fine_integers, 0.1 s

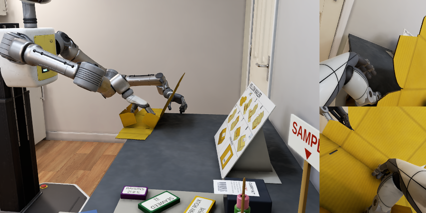R 601 21 777, 2 0 -100, 100 -7 2, 95, tips 10 -5 134, 25 106 136, 6 106 135, -11 107 131. L 761 221 798, -7 -89 -45, -100 7 0, 45, tips 14 -20 134, 25 -82 136, 6 -81 135, -11 -82 131. Base. Camera 891 -1530 1275, -12 96 -26, 99 12 -1
60099,2097,77719,22896,21304,128,9455,960,-450,13365,2481,10647,13551,613,10603,13475,-1141,10678,13133,76055,22092,79787,14796,-15908,9056,4474,1367,-2049,13370,2505,-8155,13577,626,-8131,13517,-1108,-8237,13102,0,0,0

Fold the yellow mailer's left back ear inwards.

59989,2022,77121,22983,21405,13,9426,962,-357,13424,2475,10643,13553,708,10628,13639,-1137,10698,13130,76200,21969,79746,14797,-15901,9051,4470,1331,-2037,13363,2463,-8186,13523,622,-8145,13518,-1111,-8218,13099,10,2,3
